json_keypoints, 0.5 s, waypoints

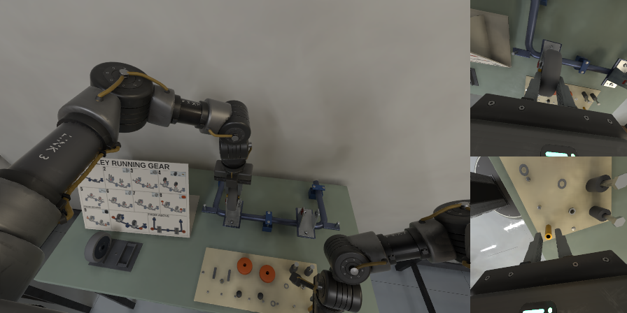R 276 -201 50, 0 0 -100, 99 -13 0, 26. L 534 80 215, 0 1 -100, 0 -100 -1, 30. Base. Camera 130 12 815, 68 10 -73, 15 -99 0
{"right": {"points": [275.8, -200.7, 170.3, 253.0, -198.0, 50.3, 298.6, -203.9, 50.3]}, "left": {"points": [533.3, 78.7, 335.3, 533.7, 54.9, 215.1, 533.6, 104.5, 215.5]}, "base": [0.0, 0.0, 0.000]}

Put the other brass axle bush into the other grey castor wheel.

{"right": {"points": [274.7, -201.0, 166.5, 264.9, -200.0, 46.5, 284.7, -202.6, 46.5]}, "left": {"points": [532.9, 78.6, 315.2, 533.6, 69.5, 195.1, 533.6, 89.5, 195.3]}, "base": [-0.1, 0.0, 0.000]}
